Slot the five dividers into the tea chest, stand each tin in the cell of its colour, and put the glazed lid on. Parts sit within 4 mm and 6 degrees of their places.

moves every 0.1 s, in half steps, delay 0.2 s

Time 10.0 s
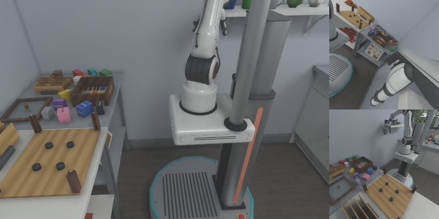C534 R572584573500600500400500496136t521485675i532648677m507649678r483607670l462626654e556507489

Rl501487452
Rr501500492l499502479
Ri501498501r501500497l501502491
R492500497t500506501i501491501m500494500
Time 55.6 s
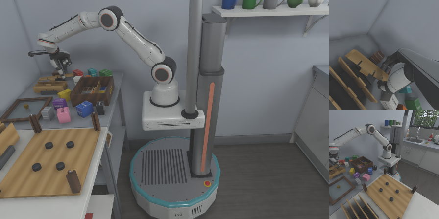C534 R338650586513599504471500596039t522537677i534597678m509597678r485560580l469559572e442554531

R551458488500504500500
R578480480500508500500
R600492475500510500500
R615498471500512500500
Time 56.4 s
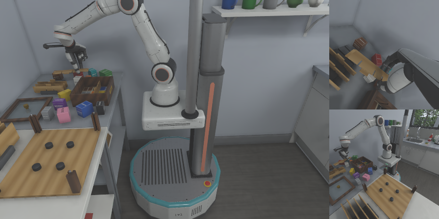C534 R371637577510599503481499598039t522537677i534598678m509597678r485560580l469559572e468535525

R621500471500512498500
R608500474499510496500
R588500479499510496500
R559500487
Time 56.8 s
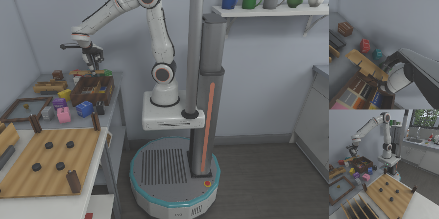C534 R395637572509600502489499599039t522537677i534598678m509597678r485560580l469559572e490528520

R537500491498504496500
R516498496
hold
hold
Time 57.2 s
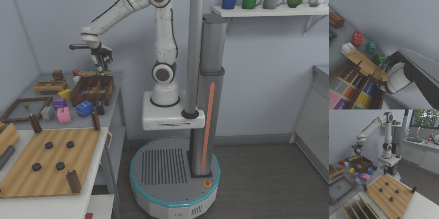C534 R409637568510600501494499600039t522537677i534598678m509597678r485560580l469559572e501527518

R500500502
hold
hold
hold
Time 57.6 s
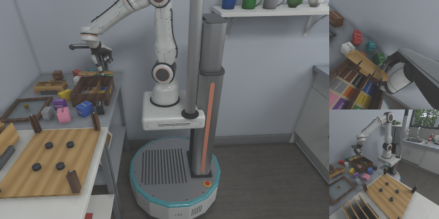C534 R409637568511599501494500600039t522537677i534598678m509597678r485560580l469559572e501527518

R500500502
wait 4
R502502498
R502504498
R500508498
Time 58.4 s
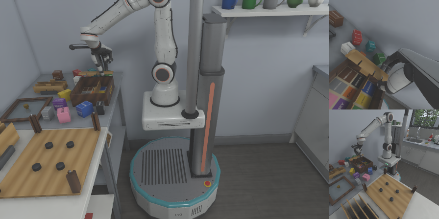C534 R409637568511599501494500600039t522537677i534598678m509597678r485560580l469559572e501527518

R500510500
R502510500
R502510500
R500510500
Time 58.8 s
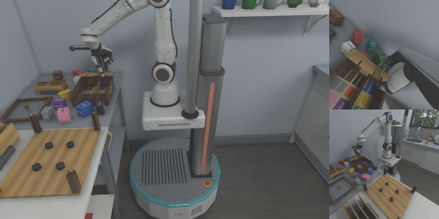C534 R409639568511599501494500600039t522537677i534598678m509597678r485560580l469559572e500527518

R500510500t499508498
R502510500
R502510500
R500508500
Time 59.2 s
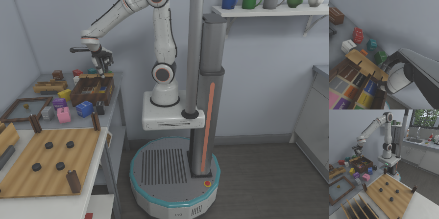C534 R409642568511599501494500600040t522537676i534597678m509597678r485560580l469559572e499527518

R500504500
hold
hold
Rt501505499i500498500m500497499
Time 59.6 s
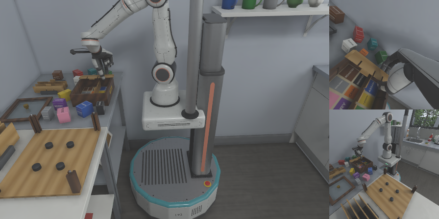C534 R409643568511599501494500600040t521536676i534597677m509597678r485560580l469559572e498527519

Rt500501500i500499500m500499500
Rt500499500i500501500m500501500
Rt500499500i500502500m500502500
Rt500498500i500502500m500502500
Rt500497500i500503500m500503500
Rt500494500i500505500m500506500r500499502l501498503
Rr500499505l500498505
Rr501496507l501497508
Rt501498500i500501500r500498509
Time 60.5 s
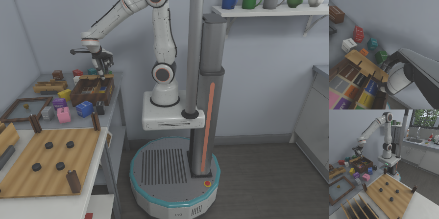C534 R409643568511599501494500600047t521533676i534601678m509601678r485560580l469559572e498527519

Rr500500505l501500504
Rr500501505l501500502
Rr500500503l500500502
Rr500500503l500500502
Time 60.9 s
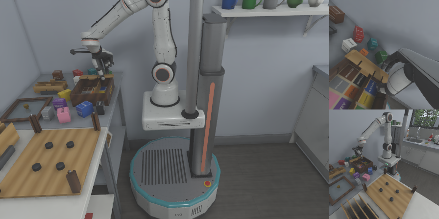C534 R409643568511599501494500600055t521528676i534605678m509605678r486557590l469556581e498527519

Rr500499502l500500502
R502496500
R502488500l501499501
R500476500t500504500i500496500m500495500
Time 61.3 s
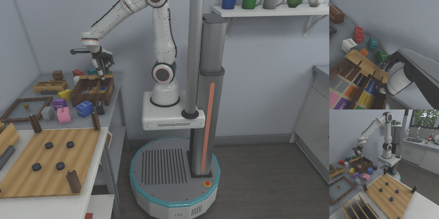C534 R409643568511599501494500600056t521528676i534605678m509605678r486557594l469556584e498527519

R500458500500498500500t500510500i500491500m500490500
R498450500496490501500t500511500i500489500m500488500
R496454499492476499500t500510500i500489500m500488500
R491468495486460498500t500508500i500496500m500495500
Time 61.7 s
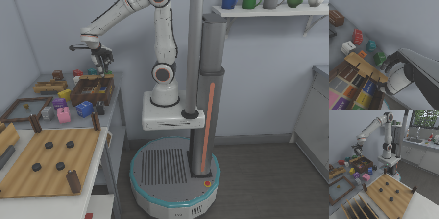C534 R409637567511599501492500600042t521534676i534598678m509598678r486557594l470555584e501527518

R489484491481446496500t500502500i500495500m500496500
R487496492479438495500t500503500
R485500492481438494500t500500499i500499500
R483498492483440492500t500505499i499498500m500496499r500501497l500501498
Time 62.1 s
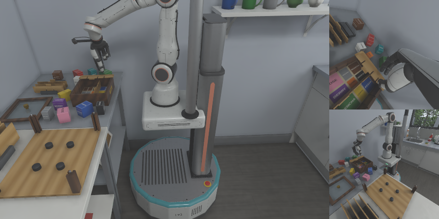C534 R408631566514599495466510594026t522543676i534591678m509590678r486557594l470555584e509527516

R485498492483440490500t500499500i499500500m500499500r500501500l501500500
R485500490484440488500t500503500i500498500m500498499r500500499l501500500
R482502488486440486500t500499501i501500500m500502500r500500501l500500501
R482502486488436483500t500501500i500499500m500501500
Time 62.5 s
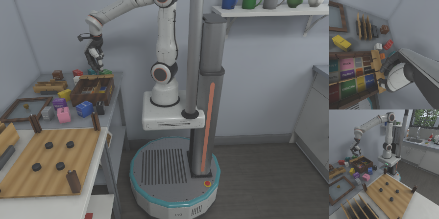C534 R405631564527596491426527561022t522545676i533588678m509587678r486557593l470556584e507527516

R482502484487432479500t500499500i500501500l500500501
R482502482491428475500m500501500
R481504480495426474500
R483504478497424474500
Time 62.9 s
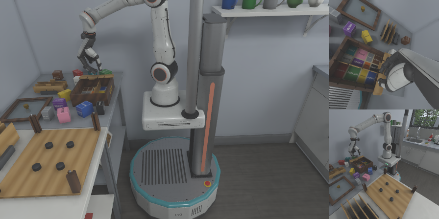C534 R402631562542591499412541523021t522545676i533588678m509588678r486557593l470556584e496527521

R485504476501426474500
R489504475507426475500
R491504475511424474500
R493504477513426476500
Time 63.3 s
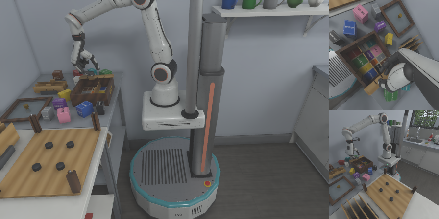C534 R399631559553581526423558474023t522544676i534589678m509588678r486557593l470555585e483530524

R493508477516426480500
R497520476518424484500
R499534478520426485500
R502546482521432489500
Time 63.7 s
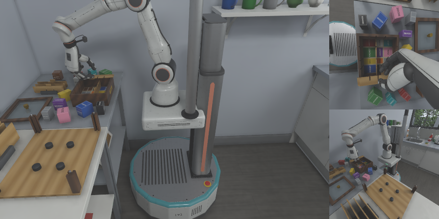C534 R395632555537566566464575444023t522544676i534589678m509588678r486557593l470555585e476532522

R502554486519440494500
R503544490514456496500
R501528494506472499500
R502512498502486500500
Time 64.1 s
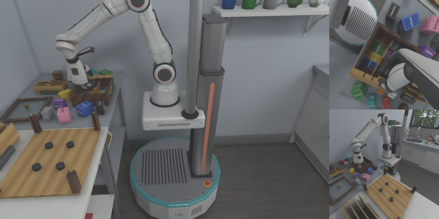C534 R393642552504552586498586448023t522544676i534589678m509588678r486557593l470555585e477531517

R502502500
hold
hold
hold
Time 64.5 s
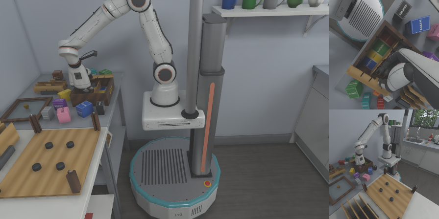C534 R393645551496549587504587451023t522544676i534589678m509588678r486557593l470555585e478531516

R499498504498500502500
R497498508
R498500512
R500500512500498502500
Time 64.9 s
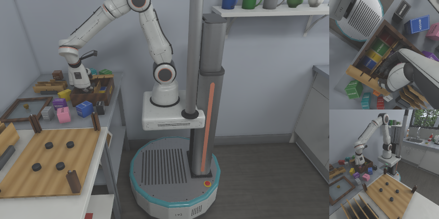C534 R392645552496550587503587450023t522544676i534589678m509588678r486557593l470555585e478531516

R502498512
R502498512
R502500512
R502500512
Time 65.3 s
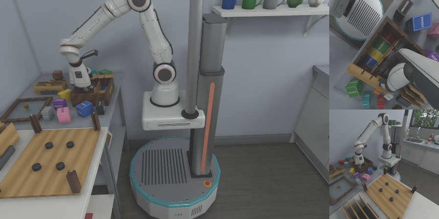C534 R392645554494550586502587450023t522544676i534589678m509588678r486557593l470555585e478531517

R502498512
R499498510
R499498510
R501500510
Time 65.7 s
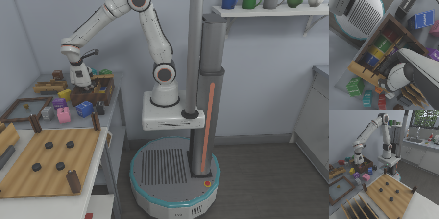C534 R392645557494550586503587450023t522544676i534589678m509588678r486557593l470555585e478531517

hold
hold
hold
Rt500503500i500496500m500496500
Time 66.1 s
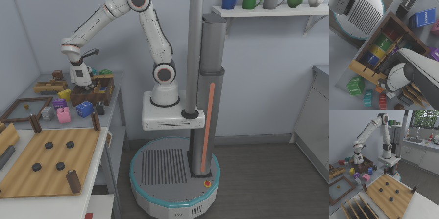C534 R392645559494550586502587450023t522544676i534589678m509588678r486557593l470555585e478531518

Ri500495500
Rt500503500i500495500m500496500
Rt499503500i500495500m500496500
Ri500495500m500496500
Rt500503500i500495500m500495500
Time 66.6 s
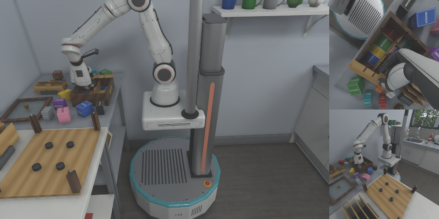C534 R392645558494550586502587450015t522547676i534583678m509584678r486557593l470555585e478531518

Rt500503500i500495500m500495500
Rt500503500i500495500m500495500
Rt500503501i500495500m500495500
Rt500501499i499498499m500499499
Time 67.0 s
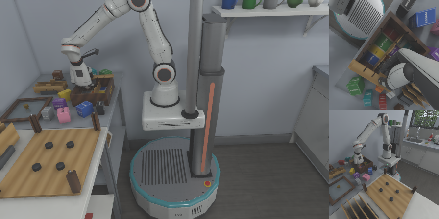C534 R392645558494550586502587450006t521551676i534577678m509578678r486557593l470555585e478531518

Rt501511496i498495497m500497497r500500498l500500498
Rt502521492i498492496m499493495r500500496l501500496
R502496502t503524492i498490496m499491496r500500496l501501496
R502494500t503522492m499491496r500500496l501501496
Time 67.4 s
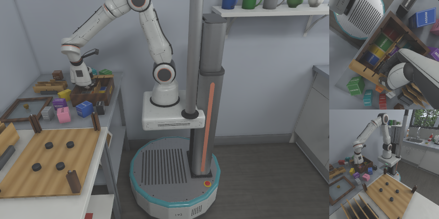C534 R392645558494550586502587450002t521552676i533575677m509576677r486557592l470556584e478531518

R500490500t503522492i497490496r500500496l501501496
R500482500r500500496
R502474500r500501496l500501497
R502468500i498489496m499491496r500501496l500501497
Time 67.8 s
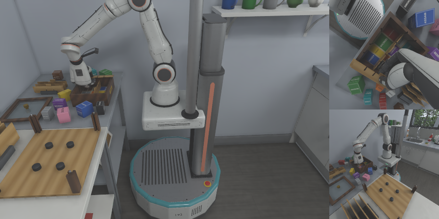C534 R392643559494550586502587450000t521554675i533574677m509575676r486557587l470557578e479531518

R500470502
R500476502t502521492r499501497l500501497
R502486500
Rr499502498l500501498
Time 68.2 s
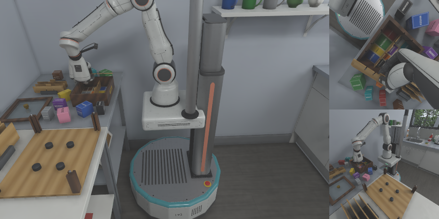C534 R392637559494550586502586450000t521554675i533574677m508574676r486558583l470558575e482530518

hold
hold
R500498500498506500500t502522492r500502499
R498498498496514501500
R496496499494526499500
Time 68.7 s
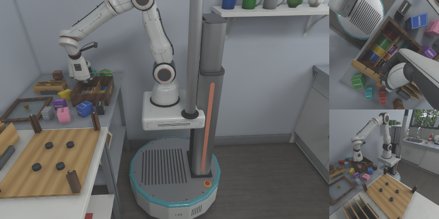C534 R392636558494550586502587450000t521554675i533574677m508574676r486560580l469559573e482530518

R494494497492538501500
R491492495488550503500
R489490493484562504500
R489488495485570506500
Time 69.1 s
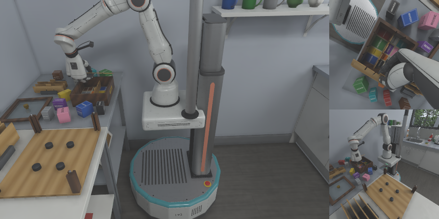C534 R392636558510554584493584447000t521554675i533574677m508574676r486561580l469559572e477531519

R492488497485576510500
R494486497486578514500
R498486498488576516500
R498484498490574517500
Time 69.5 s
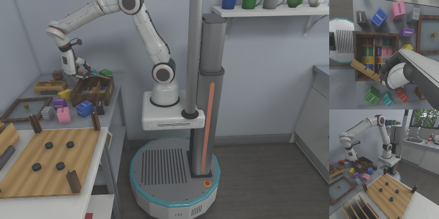C534 R391634555546564561460577449000t521554675i533574677m508574676r486561580l469559572e468535522

R500484498492576519500m500492497
R502486500495576521500
R506490497497576521500
R508490497501576520500
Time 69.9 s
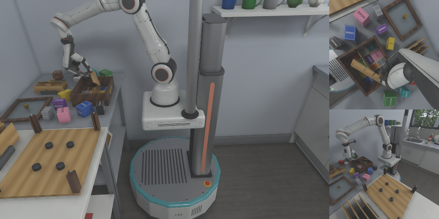C534 R391632552562575523429566477000t521554675i533574677m508574677r486561580l469559572e470534526

R509490495503576520500
R509490493507576521500
R509492491508574519500
R509496489510572517500
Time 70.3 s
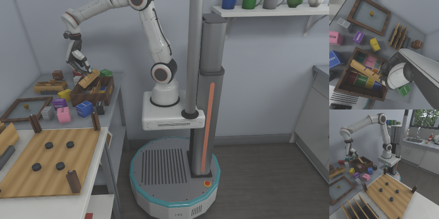C534 R391631550555583491419556516000t521554675i533574677m509574677r486561580l469559572e481530525

R509498489512570513500
R508496487515570510500
R508496487515568508500
R508498485517568508500
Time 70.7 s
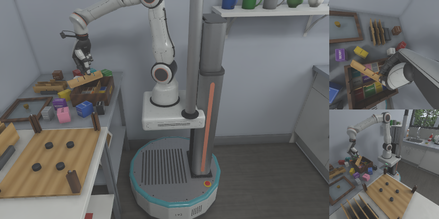C534 R392630547529591470438542567000t521554675i533574677m509575677r486561580l469559572e494528520

R508498483519570504500
R506498481518572502500
R504500481520574499500
R504500481520576496500
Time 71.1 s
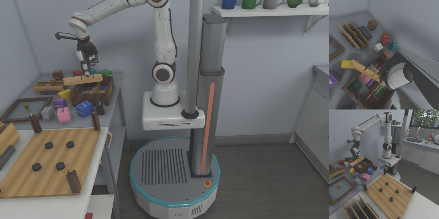C534 R393629544506596472480529594000t521554675i533574677m509575677r486561580l469559572e499527518

R502500482517576492500
R499500480517576490500
R497500480516574486500
R496502480514574484500
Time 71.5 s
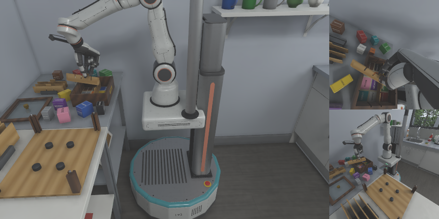C534 R393629540494599487535515592000t521554675i533574677m509575677r486561580l469559572e488528517

R496502480512576484500
R496502482510574483500
R494502487506570483500
R495504489504562483500
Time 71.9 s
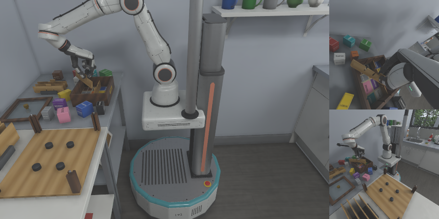C534 R392629537499600501581500559000t521554675i533574677m509575677r486561580l469559572e468535516

R497506490502552486500
R497510492499536490500
R499512496497524494500
R500510498498512498500
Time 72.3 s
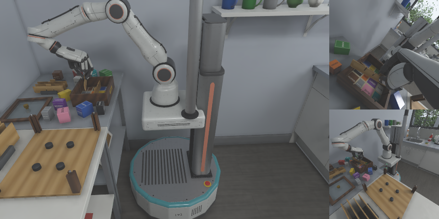C534 R392630534512599504598488516000t521554675i533574677m509575677r486561580l469559572e453543519

R502504500500504500500
R502500500
hold
R500498500498500500500
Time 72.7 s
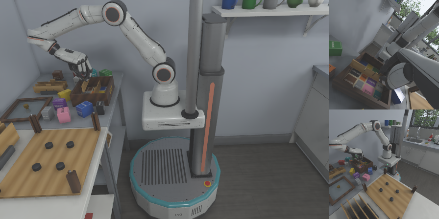C534 R392632534515599501599485505000t521554675i533574677m509575677r486561580l469559572e449546520

hold
R502500500
Rt501522492i498491497m499492496
hold
